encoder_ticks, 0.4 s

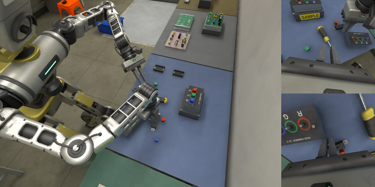R joints 79 9 -84 72 -101 90 -93, 495 -4 722, 0 0 -100, 41 91 0, 7. L joints 75 73 -85 133 -123 42 31, 431 162 796, 57 -48 -67, -64 -77 0, 14. Torso joints 233. Base. Camera 560 -324 1382, -17 56 -81, 97 23 -4
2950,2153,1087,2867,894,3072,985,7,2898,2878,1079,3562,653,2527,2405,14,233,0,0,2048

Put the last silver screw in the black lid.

2960,2191,1169,2860,1011,3132,1087,0,2898,2877,1079,3562,653,2528,2405,14,233,0,0,2048
